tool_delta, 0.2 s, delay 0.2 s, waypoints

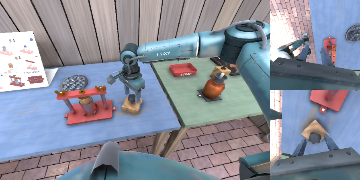R -13 400 362, 1 100 0, -67 1 74, 62. L -358 171 168, 1 100 -1, 16 1 99, 40. Base. Camera 1327, 0 71 71, 100 0 0

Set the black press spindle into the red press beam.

R500500512499501500500 L500500499499501500500 B500500500
